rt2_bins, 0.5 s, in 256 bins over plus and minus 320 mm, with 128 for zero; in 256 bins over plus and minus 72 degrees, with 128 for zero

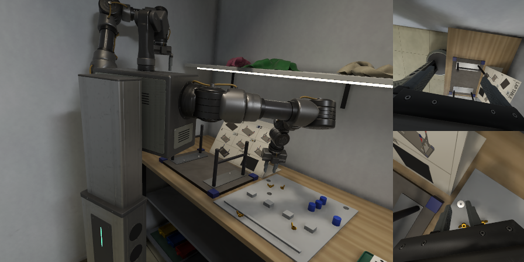R 530 -398 69, 25 12 -96, 43 -90 -1, 33. L 451 260 527, 0 0 -100, 90 -44 0, 110. Base. Camera -601 -594 573, 83 47 -29, 51 -86 6

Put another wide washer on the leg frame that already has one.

0 128 127 123 128 128 128 178 128 128 128 128 128 128 0 128 128 128
